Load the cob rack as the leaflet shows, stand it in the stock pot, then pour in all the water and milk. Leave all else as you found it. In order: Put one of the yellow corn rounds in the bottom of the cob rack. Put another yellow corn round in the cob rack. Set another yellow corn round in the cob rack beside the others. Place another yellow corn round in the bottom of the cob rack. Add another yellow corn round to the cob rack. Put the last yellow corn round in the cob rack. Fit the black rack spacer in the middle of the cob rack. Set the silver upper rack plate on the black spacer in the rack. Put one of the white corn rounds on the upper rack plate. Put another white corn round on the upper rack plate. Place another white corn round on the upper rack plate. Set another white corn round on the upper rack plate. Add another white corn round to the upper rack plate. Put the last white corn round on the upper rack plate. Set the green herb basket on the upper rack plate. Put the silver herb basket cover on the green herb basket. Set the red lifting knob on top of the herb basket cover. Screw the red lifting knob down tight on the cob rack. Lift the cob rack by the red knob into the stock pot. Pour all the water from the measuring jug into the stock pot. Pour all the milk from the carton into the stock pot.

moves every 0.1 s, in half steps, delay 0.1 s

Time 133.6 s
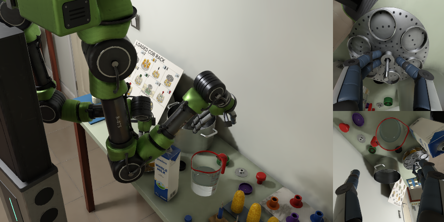C536 R547688493491594534404501472126t500425645i512574647m488574647e473692448 L485744531501600497513503599033t500526645i512475647m488475647e395692521

Li500499500
L497496499
L497476499
L497450499
L498414501
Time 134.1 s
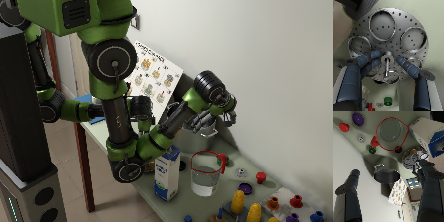C536 R547688493491594534404501472126t500425645i512574647m488574647e473692448 L484743531502600497513503599036t500527645i512474647m488474647e395692521

L494392506t500505500i500496500m500496500
L478400532t500508500i500492500m500492500
L458430561i500493500m500493500
L440474590501500502500
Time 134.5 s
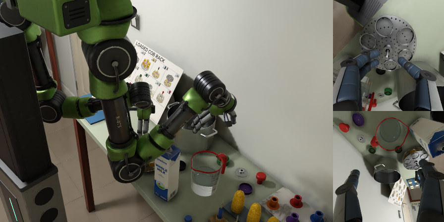C536 R547688493491594534404501472126t500425645i512574647m488574647e473692448 L484727533502600497513502599044t500531645i512470647m488470647e396692521

L428506604
L426524611503500501500
L424530612
L426532611
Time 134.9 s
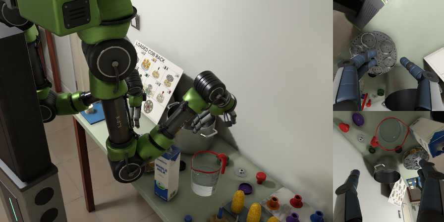C536 R547688493491594534404501472126t500425645i512574647m488574647e473692448 L473725549501600497513503599051t500535645i512466647m488466647e388692522

L426532611
L427532610504500501500
L427532610
L427534610
